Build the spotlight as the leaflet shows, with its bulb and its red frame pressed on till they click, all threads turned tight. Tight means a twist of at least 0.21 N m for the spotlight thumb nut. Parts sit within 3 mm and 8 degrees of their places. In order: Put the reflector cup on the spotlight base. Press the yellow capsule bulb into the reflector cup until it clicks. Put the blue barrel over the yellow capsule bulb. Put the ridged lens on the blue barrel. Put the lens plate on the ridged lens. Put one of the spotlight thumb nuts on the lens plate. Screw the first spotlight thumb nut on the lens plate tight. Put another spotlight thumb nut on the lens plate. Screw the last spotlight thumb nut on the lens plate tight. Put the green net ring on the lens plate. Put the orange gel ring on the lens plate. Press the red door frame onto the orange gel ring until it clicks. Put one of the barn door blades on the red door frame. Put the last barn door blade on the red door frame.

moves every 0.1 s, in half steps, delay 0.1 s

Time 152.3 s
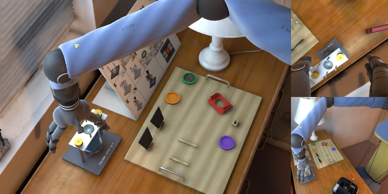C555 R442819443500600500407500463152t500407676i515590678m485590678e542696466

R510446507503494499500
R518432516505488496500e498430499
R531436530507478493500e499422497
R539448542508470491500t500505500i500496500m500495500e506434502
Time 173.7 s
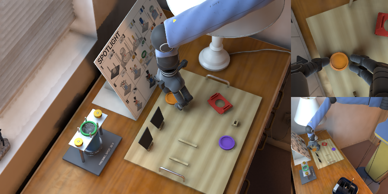C555 R522860510511599509566500425053t500461667i515537667m485537667e599707499

Rt500502494i500498497m500497497
Rt500502497i500498499m500498499
Rt500505499i500495500m500495500
Rt500502500i500495500m500495500
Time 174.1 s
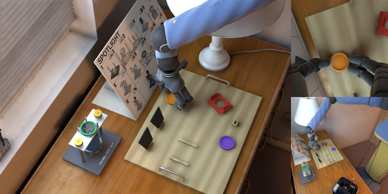C555 R522861510511599509566500425046t500464659i515533660m485533660e599708499

Rt500499502i500500499m500499499
Rt500501500i500499499m500497498
Rt500504500i500499499m500497498
Rt500505498i500497499
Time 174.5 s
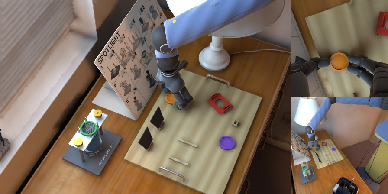C555 R522861510511599509566500425045t500463660i515531660m485532660e599708499

Rt500505499m500496499
R501492496t500506497
R499486497i500498500m500494499
R501480498m500494498
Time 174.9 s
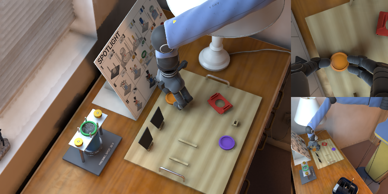C555 R522860510511599509566500425043t500465660i515528659m485533661e599708499

R501476498t500504498
R501472498m500493497
R501472498
R502482497
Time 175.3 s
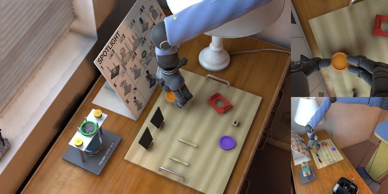C555 R522856510510599509566500425042t500465659i515527659m485534661e600706499

hold
hold
R501496498
R501494498
R499484497
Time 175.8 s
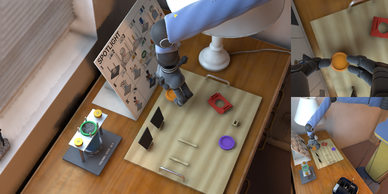C555 R522854510510599509566500425043t500465659i515527659m485534661e601705500

R497470493
R485448486500498500500e488476500
R470434476500496500500
R450432463500494500500
